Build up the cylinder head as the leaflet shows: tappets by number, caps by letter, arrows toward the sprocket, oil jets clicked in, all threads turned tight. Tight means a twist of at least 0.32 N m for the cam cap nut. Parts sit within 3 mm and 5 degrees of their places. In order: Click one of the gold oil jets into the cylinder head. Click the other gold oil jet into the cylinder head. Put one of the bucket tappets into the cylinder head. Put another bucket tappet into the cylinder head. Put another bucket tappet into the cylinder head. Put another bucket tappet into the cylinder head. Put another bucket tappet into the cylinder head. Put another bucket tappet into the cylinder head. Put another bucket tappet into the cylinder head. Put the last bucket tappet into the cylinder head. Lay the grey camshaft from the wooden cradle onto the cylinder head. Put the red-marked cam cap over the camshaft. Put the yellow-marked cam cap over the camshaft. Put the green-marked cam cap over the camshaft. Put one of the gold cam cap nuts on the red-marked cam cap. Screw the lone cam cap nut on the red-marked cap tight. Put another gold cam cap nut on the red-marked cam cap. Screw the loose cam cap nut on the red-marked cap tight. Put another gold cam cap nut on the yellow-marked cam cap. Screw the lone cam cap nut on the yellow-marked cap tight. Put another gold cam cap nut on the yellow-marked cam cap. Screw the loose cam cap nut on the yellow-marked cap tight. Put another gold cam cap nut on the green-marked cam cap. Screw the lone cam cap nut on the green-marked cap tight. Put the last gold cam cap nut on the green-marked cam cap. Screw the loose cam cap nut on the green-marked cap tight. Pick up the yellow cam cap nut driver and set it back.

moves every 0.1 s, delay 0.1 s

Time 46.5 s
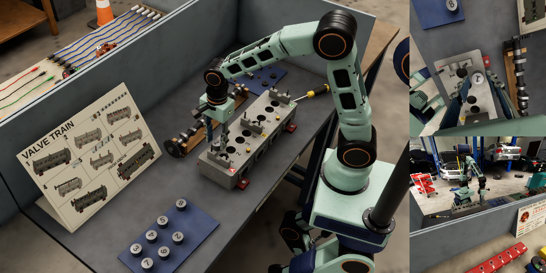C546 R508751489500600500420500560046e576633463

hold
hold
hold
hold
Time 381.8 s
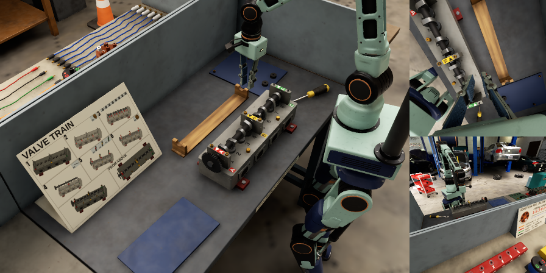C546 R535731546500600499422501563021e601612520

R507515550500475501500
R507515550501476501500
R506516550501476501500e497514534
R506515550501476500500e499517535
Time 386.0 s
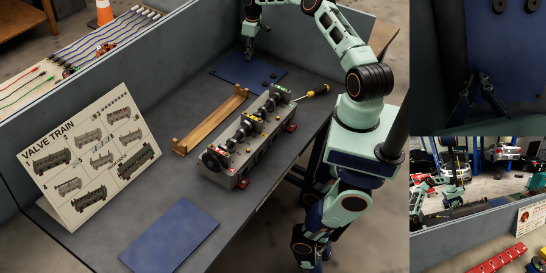C546 R547776651500600500461500408009e595678583

hold
R500491499
R501480496500497500500
R503472484500488500500
R504471470499479500500e521458490
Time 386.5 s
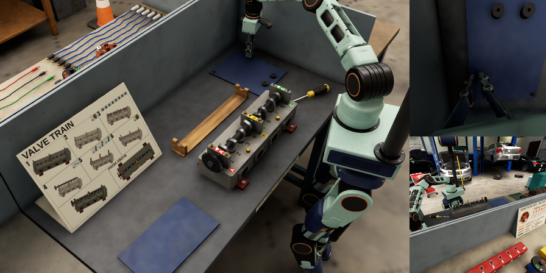C546 R547769648500600500469500405009e598670582

R505474461499472500500e525456487
R507478457499468500500e524460486
R507480454499467500500e523462484
R507480454499467500500e522466483
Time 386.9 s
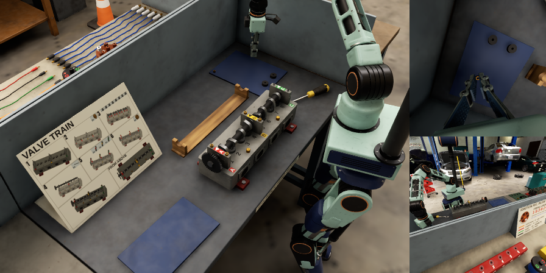C546 R551758629500600501515501401009e609650575

R506480455499467500500
R506480454498466500500
R507481455498467500500
R507481455499467500500
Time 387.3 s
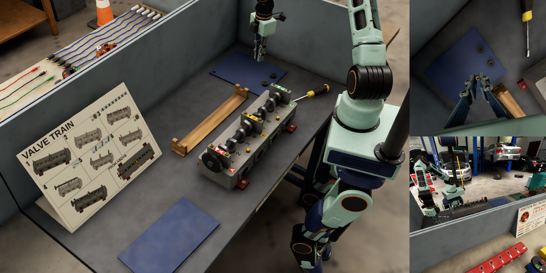C546 R554750609500600501561501421009e618637566

R506480454499467500500
R506480454499467500500e518481479
R506481456498467500500
R507481456498467500500
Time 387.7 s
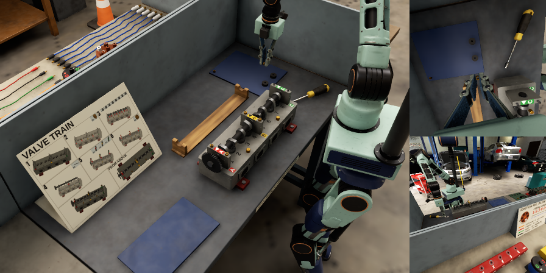C546 R558740587500600501594500467009e626627556

R506480455499467500500
R506480455499467500500
R506480456499467500500e518488477
R506483457499468500500e519492481
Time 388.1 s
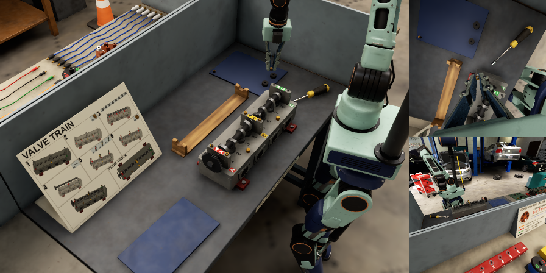C546 R561733569500600501599500510009e634619544

R505495467499475500500e512498491
R503508477498483500500
R500513489498492500500
R499512497
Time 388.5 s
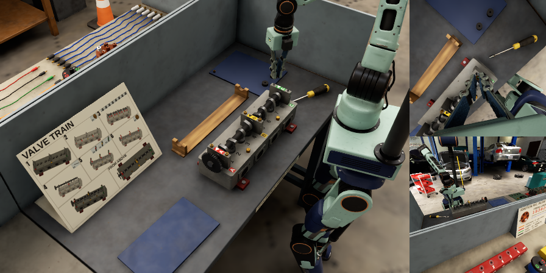C546 R564735558500600500593500536009e636619542

R499506500
hold
R500500500
hold
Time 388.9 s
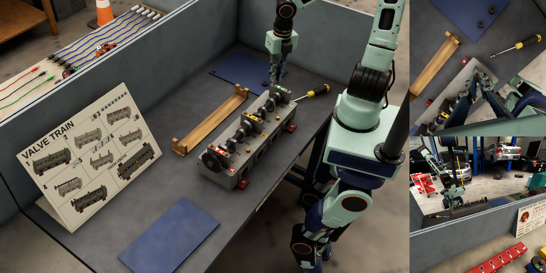C546 R563736558500600500593500536009e636619543

hold
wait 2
R498504501
R497507502
R497507502
